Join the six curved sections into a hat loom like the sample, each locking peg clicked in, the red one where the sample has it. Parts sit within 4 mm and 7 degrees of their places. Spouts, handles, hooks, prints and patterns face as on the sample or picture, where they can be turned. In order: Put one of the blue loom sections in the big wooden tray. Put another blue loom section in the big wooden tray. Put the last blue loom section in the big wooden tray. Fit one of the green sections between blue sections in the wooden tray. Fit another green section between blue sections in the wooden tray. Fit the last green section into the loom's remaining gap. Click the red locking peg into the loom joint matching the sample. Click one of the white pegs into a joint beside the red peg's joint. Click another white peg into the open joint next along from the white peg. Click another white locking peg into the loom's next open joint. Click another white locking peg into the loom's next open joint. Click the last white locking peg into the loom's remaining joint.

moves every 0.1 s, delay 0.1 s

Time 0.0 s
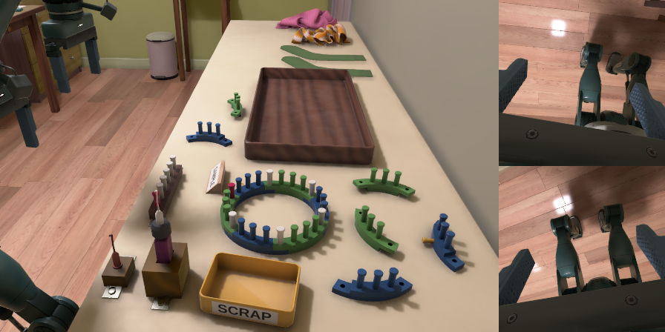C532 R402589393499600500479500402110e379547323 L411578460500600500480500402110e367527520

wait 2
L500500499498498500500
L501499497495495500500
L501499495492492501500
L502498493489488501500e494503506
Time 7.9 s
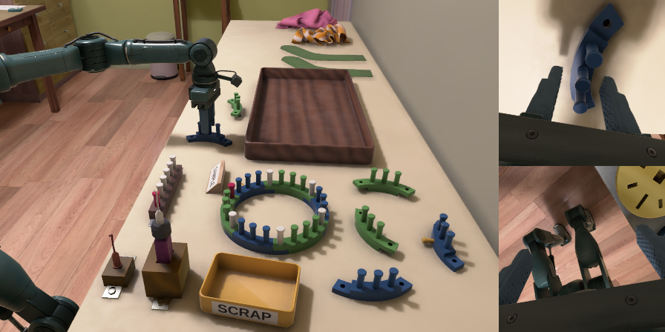C532 R375588339499600500452500412110e334562283 L472634513500600500474500403041e397582523

L501517500
L500509500
hold
L500500500
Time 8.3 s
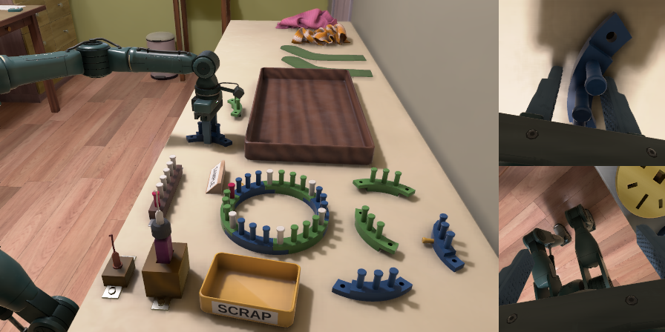C532 R375588339499600500452500412110e334562283 L473641513500600500474500404041e398584522

L500500500500500500460
hold
hold
hold
hold
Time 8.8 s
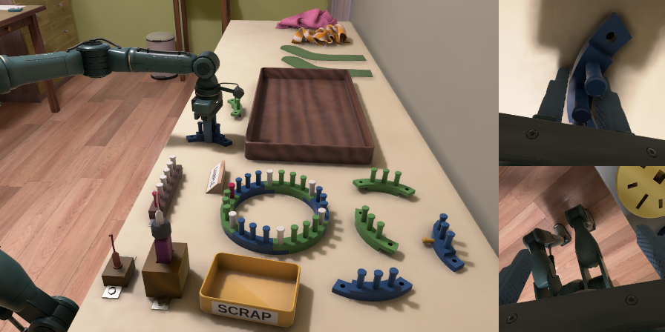C532 R375588339499600500452500412110e334562283 L473641513500600500474500404025e398584522

hold
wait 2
L500493500
L500484500
L500472500e500487501
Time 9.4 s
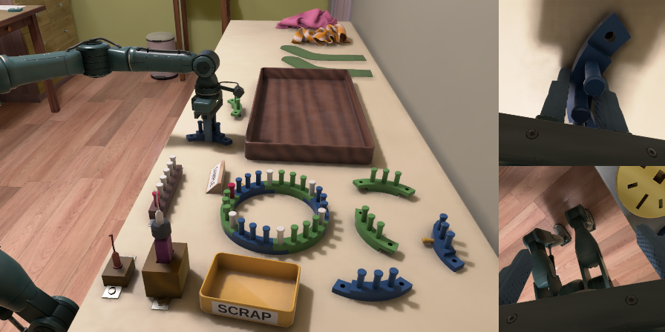C532 R376588339499600500452500412110e334562283 L473639513500600500474500404025e398584522

L499465500e500484500
L499461500
L500462500
L500469500
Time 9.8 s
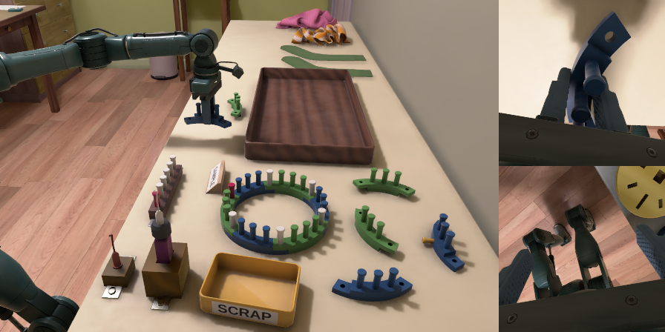C532 R375588339499600500452500412110e334562283 L473625513501600500474500403025e398578522

L500479499
L500490499
hold
hold
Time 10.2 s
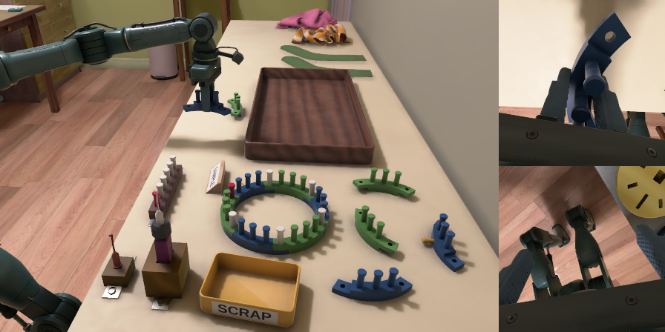C532 R375588339499600500452500412110e334562283 L473617513500600500474500403025e399575521

hold
B501502495
B503507486
B505512475
B507517465
B509521455
